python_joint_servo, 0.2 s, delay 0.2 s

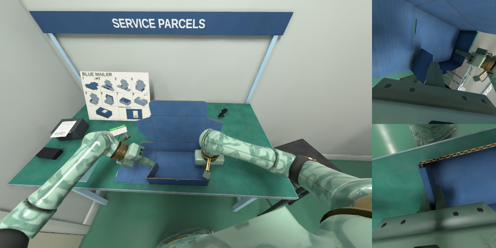R joints 35 38 -55 119 90 -126 123, 354 -176 34, 0 0 -100, 29 96 -1, 9. L joints 39 29 -44 98 112 -96 56, 413 57 89, -20 -67 -72, -22 -68 70, 0. Torso joints 349. Base. Head -15 46. Camera 140 -22 586, 67 -18 -72, -26 -96 0
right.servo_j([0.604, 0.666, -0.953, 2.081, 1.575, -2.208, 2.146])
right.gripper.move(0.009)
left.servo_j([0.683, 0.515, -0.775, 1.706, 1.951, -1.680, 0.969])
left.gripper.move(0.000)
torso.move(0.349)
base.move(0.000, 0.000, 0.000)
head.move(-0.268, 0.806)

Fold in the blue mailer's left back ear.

right.servo_j([0.606, 0.666, -0.954, 2.081, 1.577, -2.211, 2.154])
right.gripper.move(0.000)
left.servo_j([0.688, 0.525, -0.594, 1.505, 1.981, -1.642, 0.739])
